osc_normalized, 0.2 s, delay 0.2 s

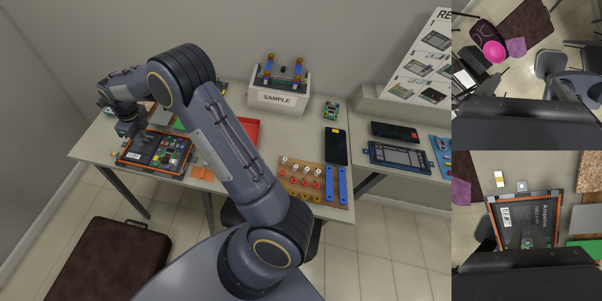R 580 -81 58, 0 1 -100, 64 -77 0, 20. L 276 407 365, 0 0 -100, 0 -100 0, 110. Base. Head -36 56. Camera 30 -41 674, 46 -33 -83, -59 -81 0

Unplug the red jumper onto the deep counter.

[-0.049, -0.103, -0.074, 0.000, 0.000, 0.000, 0.63, -0.001, -0.003, 0.001, 0.000, 0.000, 0.000, -1.00, 0.000, 0.000, 0.000, 0.000, 0.000]
